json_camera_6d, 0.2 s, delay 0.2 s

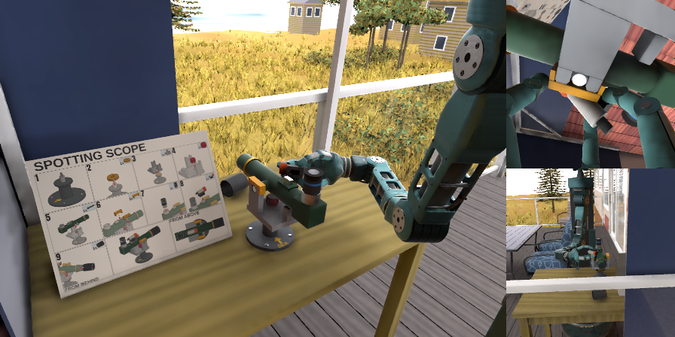R 117 4 846, -79 7 -61, 61 22 -76, 56, tips 0 -63 153, 21 12 155, -19 11 154. Base. Camera 589, 4 -89 -46
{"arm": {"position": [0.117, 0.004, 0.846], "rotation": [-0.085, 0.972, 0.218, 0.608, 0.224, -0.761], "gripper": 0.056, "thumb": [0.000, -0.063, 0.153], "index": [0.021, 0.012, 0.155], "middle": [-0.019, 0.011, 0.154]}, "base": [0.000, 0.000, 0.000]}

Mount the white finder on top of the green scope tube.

{"arm": {"position": [0.127, -0.021, 0.840], "rotation": [-0.085, 0.972, 0.218, 0.608, 0.224, -0.761], "gripper": 0.041, "thumb": [0.000, -0.063, 0.153], "index": [0.010, 0.006, 0.151], "middle": [-0.005, 0.002, 0.147]}, "base": [0.000, 0.000, 0.000]}
